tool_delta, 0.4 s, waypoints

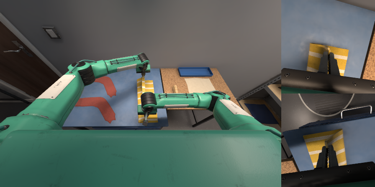R 38 617 218, 0 100 1, -100 0 -2, 4. L 24 614 591, 5 96 28, 100 -6 3, 3. Base. Head 0 57. Camera 907, 0 84 54, 100 0 0

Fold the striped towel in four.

R500446548500500528496 L485554549506508473497 B500500500
